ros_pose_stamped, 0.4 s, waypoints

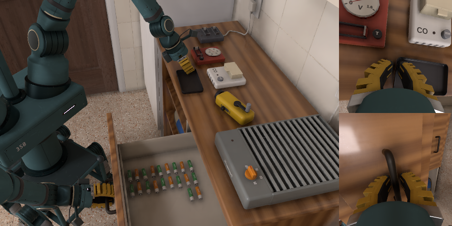R 501 -63 100, 66 67 -34, -24 -24 -94, 22. L 482 459 288, 44 27 -86, 66 -75 10, 15. Camera 936 -396 944, -39 62 -68, 85 53 0
right_pose: {position: {x: 0.5010, y: -0.0634, z: 0.0997}, orientation: {x: -0.756, y: 0.314, z: -0.218, w: 0.532}}
right_gripper: {position: 0.0216}
left_pose: {position: {x: 0.4817, y: 0.4590, z: 0.2884}, orientation: {x: -0.897, y: -0.353, z: -0.263, w: 0.045}}
left_gripper: {position: 0.0154}

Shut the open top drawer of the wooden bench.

right_pose: {position: {x: 0.5094, y: -0.0544, z: 0.0998}, orientation: {x: -0.756, y: 0.315, z: -0.219, w: 0.531}}
right_gripper: {position: 0.0200}
left_pose: {position: {x: 0.4802, y: 0.4615, z: 0.2964}, orientation: {x: -0.897, y: -0.355, z: -0.259, w: 0.043}}
left_gripper: {position: 0.0150}
